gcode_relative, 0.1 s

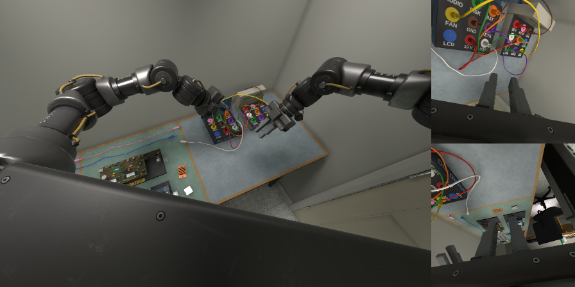R 494 -89 234, -36 53 -77, -82 -57 0, 21. L 576 73 243, 40 -54 -74, 51 -54 67, 21. Base. Head 12 60. Camera 116 13 759, 49 10 -87, 20 -98 0

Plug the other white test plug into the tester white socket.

T2 G91 G1 X-7.6 Y2.2 Z2.0 A4.6 B-5.1 C-7.8 S20.7
